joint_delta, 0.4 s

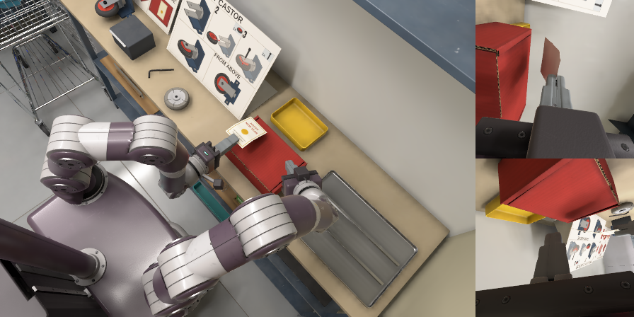R joints 21 20 24 103 -102 -53 41, 502 -170 170, 44 66 -60, -83 55 0, 0. L joints -44 26 47 113 41 -92 94, 454 8 148, 100 -6 -5, 5 0 100, 0. Torso joints 704. Base. Camera 104 -296 1073, 31 25 -92, 71 -71 5

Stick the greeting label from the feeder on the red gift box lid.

R499500500500501500500501 L417537449422580574438499 B500500500
